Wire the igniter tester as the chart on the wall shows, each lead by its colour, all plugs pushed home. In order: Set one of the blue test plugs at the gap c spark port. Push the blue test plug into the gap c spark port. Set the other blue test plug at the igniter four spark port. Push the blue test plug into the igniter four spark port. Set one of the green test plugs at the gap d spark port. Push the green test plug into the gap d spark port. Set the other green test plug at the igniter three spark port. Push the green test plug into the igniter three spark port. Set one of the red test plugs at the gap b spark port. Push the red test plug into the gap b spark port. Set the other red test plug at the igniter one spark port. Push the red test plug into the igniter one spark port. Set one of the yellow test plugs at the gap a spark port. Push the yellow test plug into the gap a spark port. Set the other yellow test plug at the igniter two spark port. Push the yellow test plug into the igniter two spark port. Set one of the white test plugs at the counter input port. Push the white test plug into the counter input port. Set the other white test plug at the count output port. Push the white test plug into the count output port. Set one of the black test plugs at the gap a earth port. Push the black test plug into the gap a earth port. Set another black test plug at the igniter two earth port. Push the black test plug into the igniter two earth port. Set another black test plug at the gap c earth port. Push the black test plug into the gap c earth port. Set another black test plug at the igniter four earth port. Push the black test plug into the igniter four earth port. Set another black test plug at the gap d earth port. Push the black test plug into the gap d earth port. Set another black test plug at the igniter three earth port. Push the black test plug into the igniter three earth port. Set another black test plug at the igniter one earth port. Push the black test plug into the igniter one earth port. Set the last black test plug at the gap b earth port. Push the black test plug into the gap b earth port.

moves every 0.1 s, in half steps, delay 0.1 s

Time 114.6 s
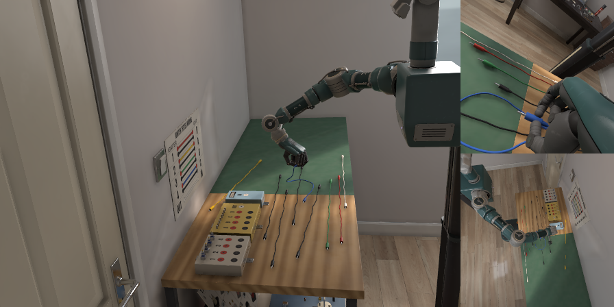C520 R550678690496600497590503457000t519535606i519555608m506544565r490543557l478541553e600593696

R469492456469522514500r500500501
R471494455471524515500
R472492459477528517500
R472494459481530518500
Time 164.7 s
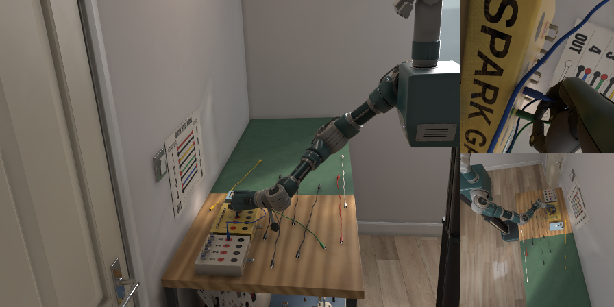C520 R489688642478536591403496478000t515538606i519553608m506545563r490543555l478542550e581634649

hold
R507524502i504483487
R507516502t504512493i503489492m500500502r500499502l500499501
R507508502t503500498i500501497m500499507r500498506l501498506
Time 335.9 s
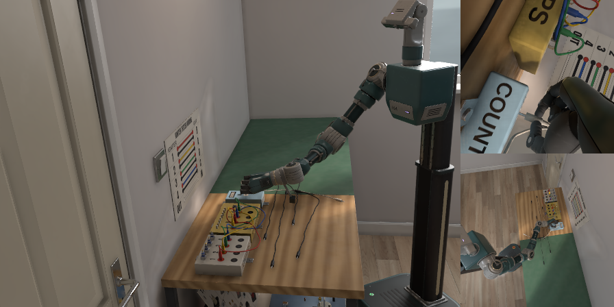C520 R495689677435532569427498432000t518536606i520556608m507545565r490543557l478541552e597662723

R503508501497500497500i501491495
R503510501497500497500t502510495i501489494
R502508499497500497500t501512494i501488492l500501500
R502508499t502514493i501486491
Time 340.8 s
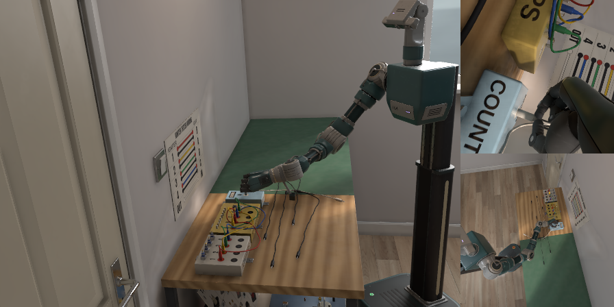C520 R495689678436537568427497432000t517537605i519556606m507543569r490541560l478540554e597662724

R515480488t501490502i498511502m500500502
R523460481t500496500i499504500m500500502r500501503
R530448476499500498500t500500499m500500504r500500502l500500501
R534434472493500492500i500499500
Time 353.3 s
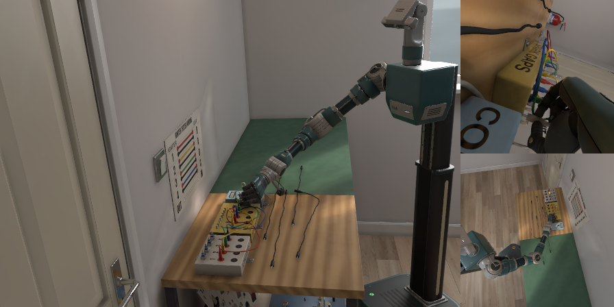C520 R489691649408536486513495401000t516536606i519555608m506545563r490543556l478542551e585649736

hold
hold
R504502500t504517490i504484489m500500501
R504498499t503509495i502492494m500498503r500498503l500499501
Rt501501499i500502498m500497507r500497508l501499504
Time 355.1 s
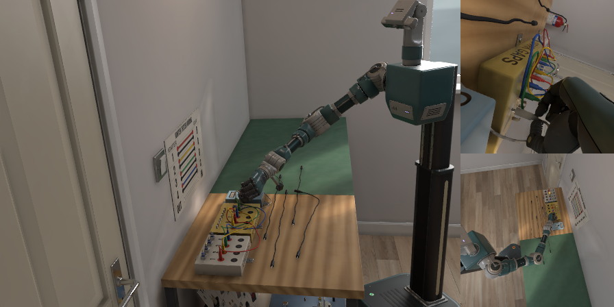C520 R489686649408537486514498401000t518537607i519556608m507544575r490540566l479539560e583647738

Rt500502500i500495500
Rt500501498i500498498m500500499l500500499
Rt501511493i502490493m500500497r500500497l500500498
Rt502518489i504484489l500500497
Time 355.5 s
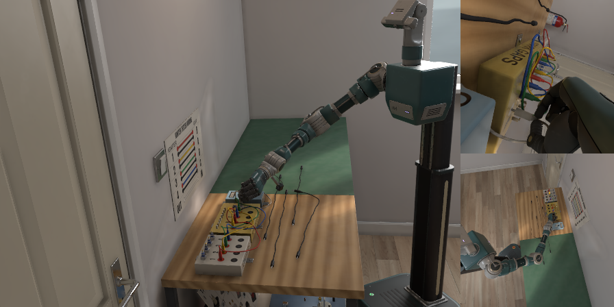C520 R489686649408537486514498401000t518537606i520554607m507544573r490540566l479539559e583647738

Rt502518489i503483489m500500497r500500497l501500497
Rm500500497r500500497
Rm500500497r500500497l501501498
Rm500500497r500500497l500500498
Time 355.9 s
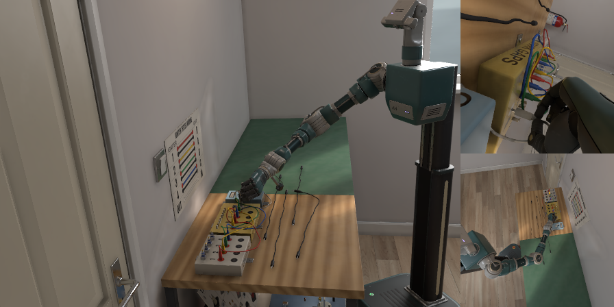C520 R489686649408537486514498401000t517539606i519553607m507544569r490540561l479540555e583647738

Rt503517489m500500497r500500497l500500498
Rm500500497l500500498
Rm500500497r500501497l500501498
R504504500
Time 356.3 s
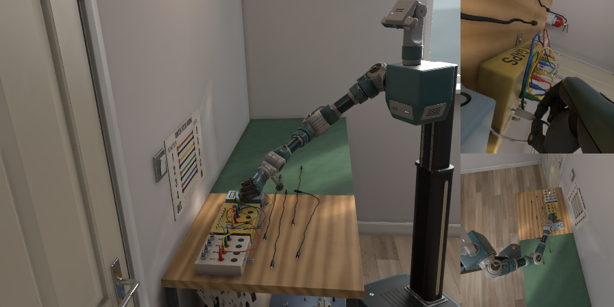C520 R489686649408537486514498401000t517539606i519553607m507544566r490540559l479540553e583647738

R504510500m500500497l500501498
R504516500
R505522502m500501498r499501499l500501499
R505526502
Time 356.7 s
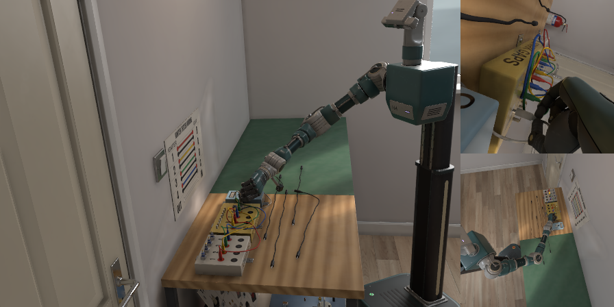C520 R489687649408536486514498401000t517539606i519553607m507544563r490541557l478541551e583647737

R503530503
R502532506r500502499
R502534506
hold
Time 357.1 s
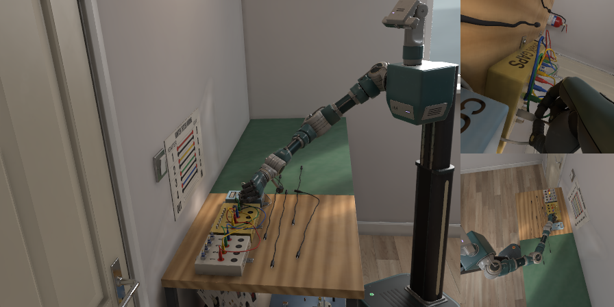C520 R489688649408536486514497401000t516539605i519553607m507545562r490543556l478541551e583647736

hold
R504522505
R502516506t503511493i502489493m500499503r500499502l500499501
R502512506t502500499i500502498m500499506r500499504l500499503
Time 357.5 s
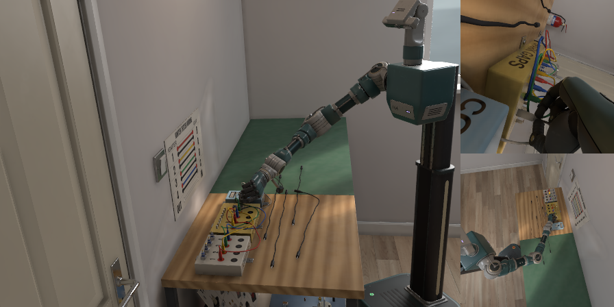C520 R489688649408536486514497401000t516539605i519553607m507544564r490542557l478541552e583647736

R504508505t502492501i499510500m499499510r500497507l500499505
R512498504t502490502i498511501m499500509r500498508l501499504
R523482504t501490502i498510501m500500503
R531458503t500496500i499505500m500500502r500500502l500500502
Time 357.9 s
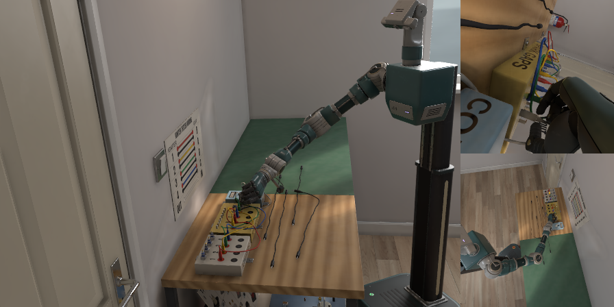C520 R490688650408537487514498401009t518530607i518564608m506544573r490540565l479540556e585649739

R538444505i500501500r500500501l500500502e513510534
R541430508504492492500t500501500i500499500m500500502e487470552
R544428516508484480500r500500501l500500502
R541440530508480476500i500499500
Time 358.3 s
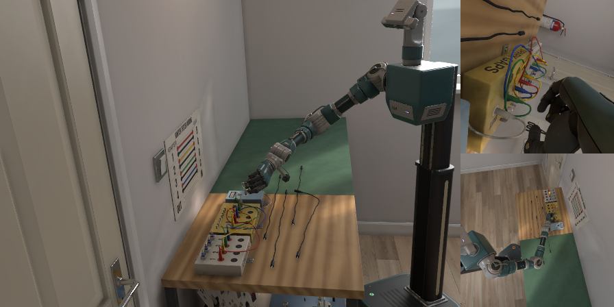C520 R499675652411542482519499402010t517529606i517565608m506543574r490540566l478540558e583643750

R537462542509480473500l501500501
R532478550509482473500e471392554
R525482550510484475500l501499501e490432542
R526488546510482475500e504470533
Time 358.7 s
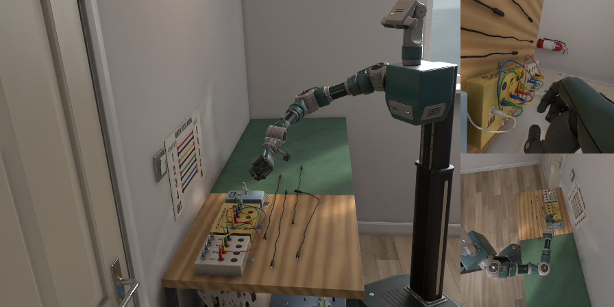C520 R505670661423559475532501405010t517529607i518565608m506543574r490540566l479539559e577623762

R526488546510480475500e508486527
R526490552511478472500
R525494555515476471500
R523496556515476471500
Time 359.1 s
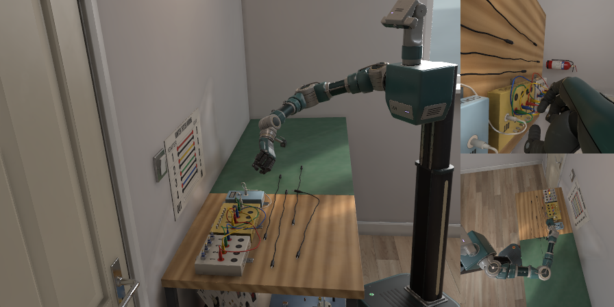C520 R512669673443576469548501413010t517529607i518565608m506543574r490540566l479539560e579621767

R524498553517476472500
R521500552519478471500
R521502552520478473500
R521504552520478473500
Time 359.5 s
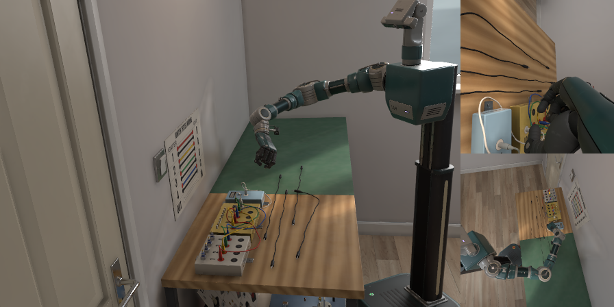C520 R516670683461588471561500421010t517529607i518565608m506543574r490540566l479539560e578618767

R521506552523478475500
R521508550523476476500
R521510552524476478500
R521512552526478478500
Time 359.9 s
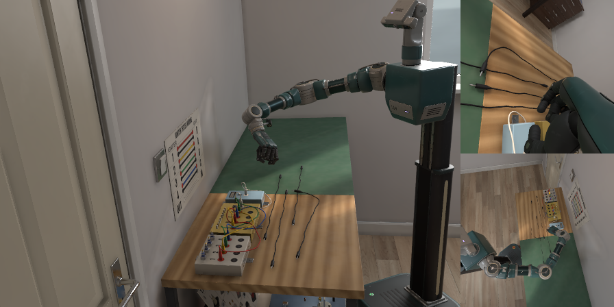C520 R521672694482596480573500432010t517529607i518565608m506543574r490540566l479539560e576616763

R521514552526478479500e483486466
R521518552527476481500
R522520554530476482500
R524524553530478482500e489496464
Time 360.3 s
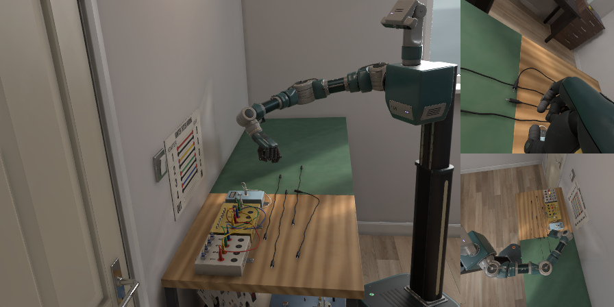C520 R527676707499600500585500447010t517529607i518565608m506543574r490540566l479539560e573614757

R523528556530478484500e489498466
R524532557529478485500
R524538559529476487500
R526544559530478489500
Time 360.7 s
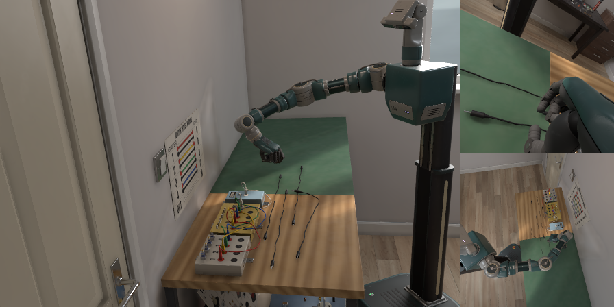C520 R531684720508598520592500462010t517529607i518565608m506543574r490540566l479539560e572615752

R523542551526482490500
R519536540519486493500
R513522523511490496500
hold
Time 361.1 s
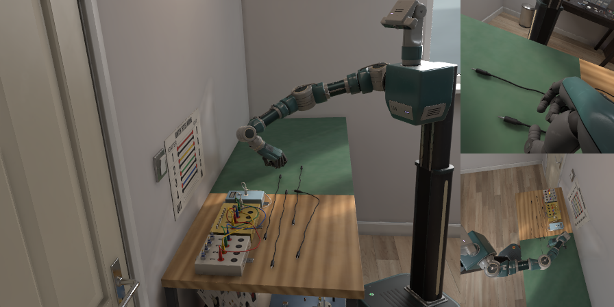C520 R534690728510594533595500470010t517529607i518565608m506543574r490540566l479539560e572618749

hold
hold
B501502500
B505509500
B512520500
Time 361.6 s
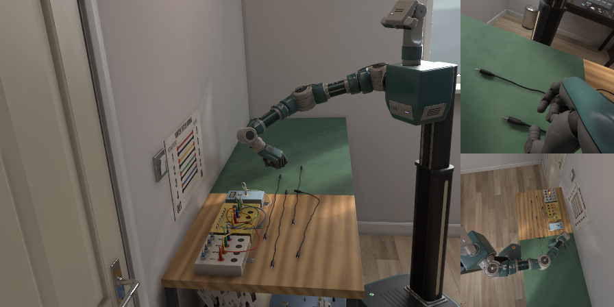C520 R534690727510594533595500470010t517529607i518565608m506543574r490540566l479539560e572618748

B520533500
B526543500
B530550500
B533555500
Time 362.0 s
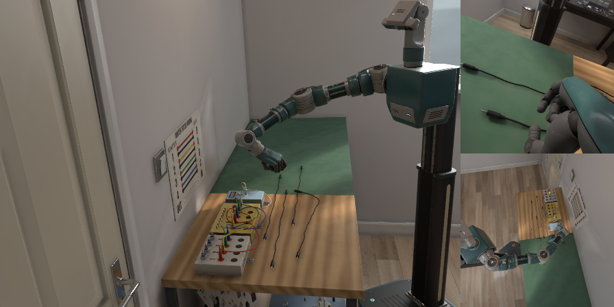C520 R531690711510594533595500470010t517529607i518565608m506543574r490540566l479539560e568619729

B534557500
B533556500
B531552500
B528547500
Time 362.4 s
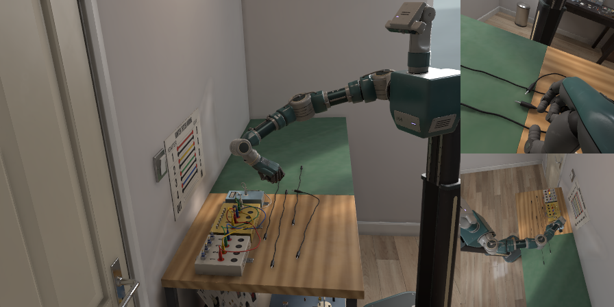C520 R525690684510594533595500470010t517529607i518565608m506543574r490540566l479539560e562618703

B524539500
B518529500
B511518500
hold
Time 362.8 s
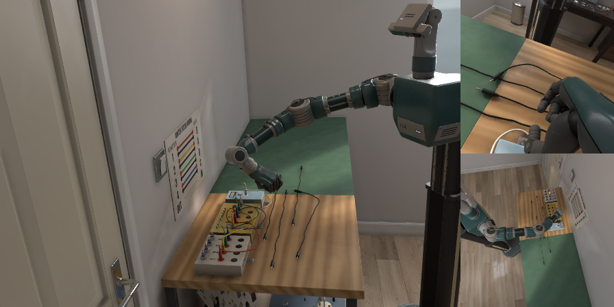C520 R521690666510594533595500470010t517529607i518565608m506543574r490540566l479539560e559618688

hold
hold
hold
hold
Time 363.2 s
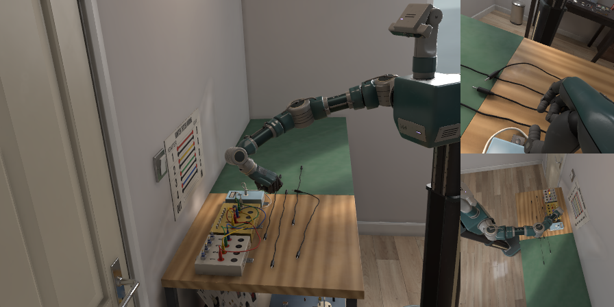C520 R522690668510594533595500470010t517529607i518565608m506543574r490540566l479539560e559618688

R504498492500500500500
hold
hold
hold
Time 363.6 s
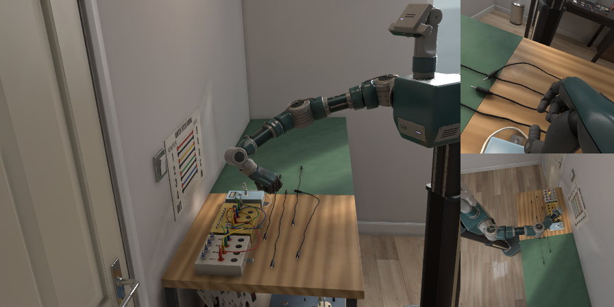C520 R521690666510594533595500470010t517529607i518565608m506543574r490540566l479539560e559618688

hold
R504498500
R514494510500498500500
R525490523500496500500
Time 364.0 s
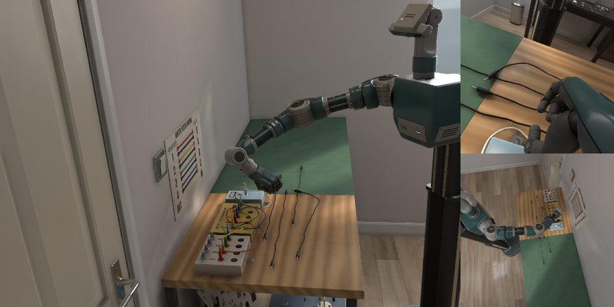C520 R523689668510594533596500471010t517529607i518565608m506543574r490540566l479539560e560618689

R539486541500492500500
R549486552500490500500
R555492556500488500500
R554500553500488500500
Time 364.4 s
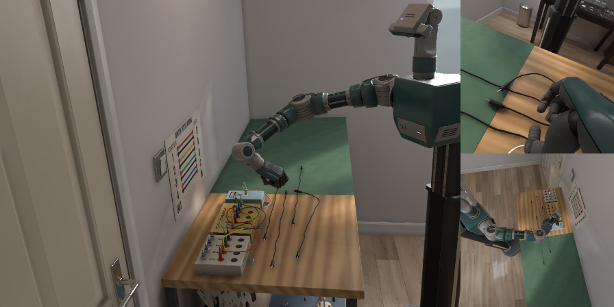C520 R531688677508594533597500477010t517529607i518565608m506543574r490540566l479539560e564615705

R541510542502490499500
R530514529502494499500e514496527
R516510515
hold
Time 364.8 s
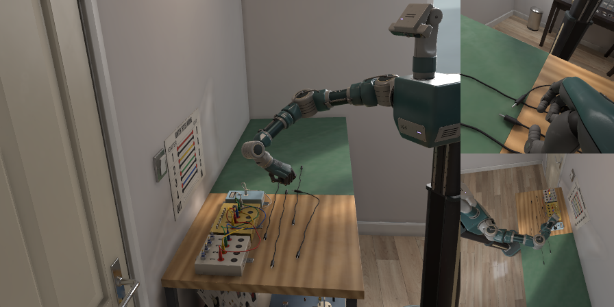C520 R537690684506594534598500482010t517529607i518565608m506543574r490540566l479539560e568614712

hold
hold
R507514508498502501500
R511532519498504501500
R514544527500508500500
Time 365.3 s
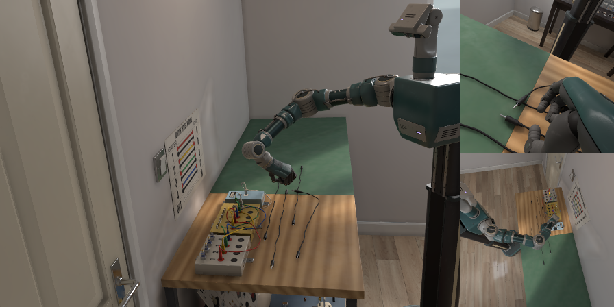C520 R538693686506594533598500481010t517529607i518565608m506543574r490540566l479539560e569616713

R514544525500508500500
R512542521501506502500
R510538515501504502500
R508532510
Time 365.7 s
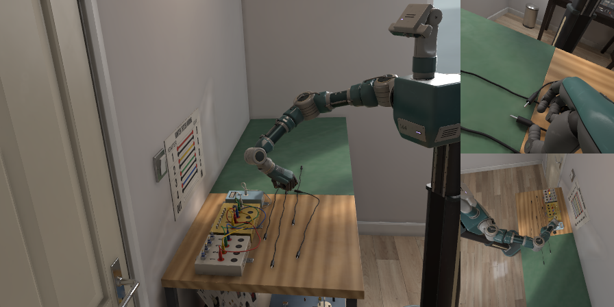C520 R540702691508594533597500476010t517529607i518565608m506543574r490540566l479539560e571619714

R507526506
R503520503
R503514501
R504508499
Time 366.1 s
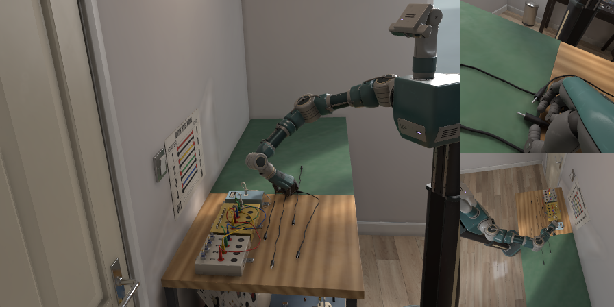C520 R541707692508594533597500476010t517529607i518565608m506543574r490540566l479539560e571622713

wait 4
Ri500499500
Rt500505500i501495500
hold
Ri501495500
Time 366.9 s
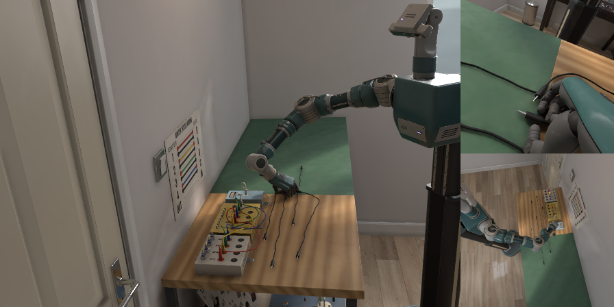C520 R541707692508594533597501476007t518531606i518562608m506543574r490540566l479539560e571622713

Ri500495500
Ri500495500
Rt499502500i500495500
Rt499499500i500499500
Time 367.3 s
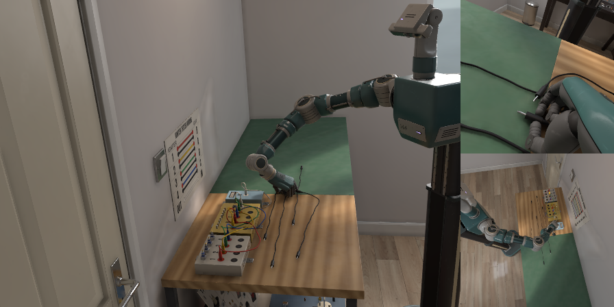C520 R541707692508594533597501476001t518534606i518557608m506543574r490540566l479539560e571622713

Rt500501499i501498499m500500499r500500499l500500499
Rt500504497i501496497m500500497r500500497l500500497
Rt501505497i501495497l501500497
Rm500500497r500500497
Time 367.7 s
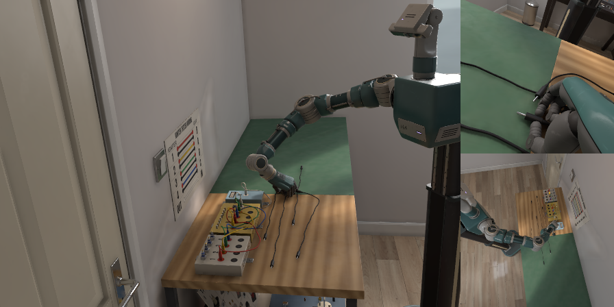C520 R541708692508594533597501476000t518535605i519556607m506544572r490540564l479539558e571622713

Rt500503499i500496499m500500497r500500497l501501497
Rt500501500i500498500m500500497
Rm500500497r500500497l500500498
Rt500502499i501497499m500500497r500501498l500501498
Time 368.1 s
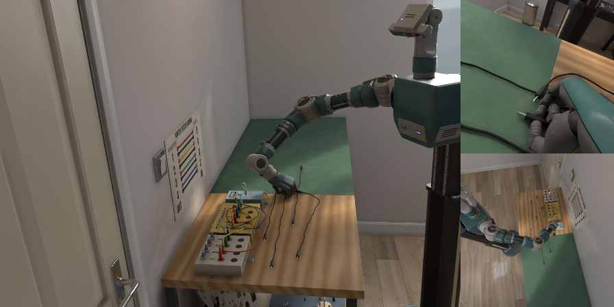C520 R541707692508594533597501476000t518535606i519556607m506544569r490540561l479540555e571622713

R502494499t500504498i501495498m500500497r500501498
R501486497i501496498m500500497r500501498l500501498
R500472496500502500500t500503499i500497498m500501498
R502462493498502501500r499501499
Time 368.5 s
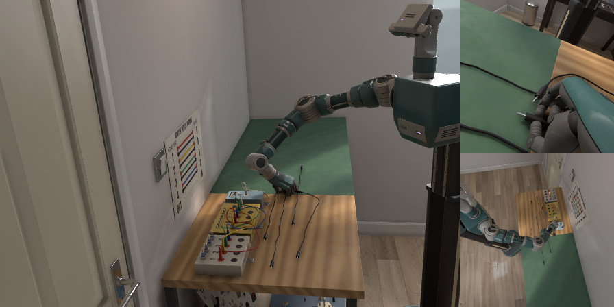C520 R540706691508594533597501476000t518535606i519555608m506544565r490541559l479541553e571621714

R498452490494508502500
R496444482489518504500
R490440474484528508500
R489442466480532510500
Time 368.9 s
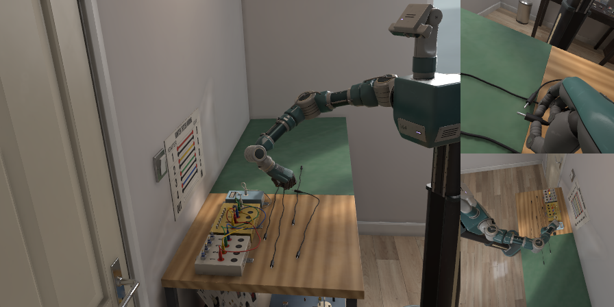C520 R539696688508596527595501467000t518535606i519556607m506545564r490541558l479541552e573616719

R488450462478532508500
R486456458479534508500e514482520
R486464456480534510500
R486468456481534513500
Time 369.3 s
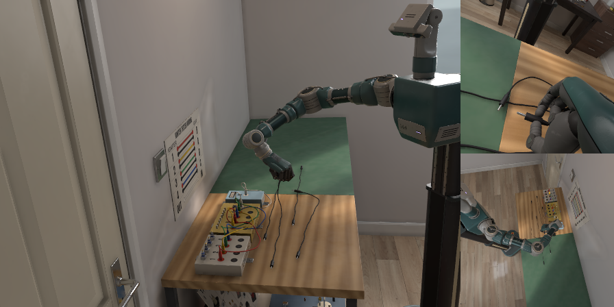C520 R535685679505599509582501443000t518535606i519556607m506545564r490541558l479541552e576613724

R486474456482532515500r500501500
R486478456483532517500
R486482456483534517500
R486482458483534517500
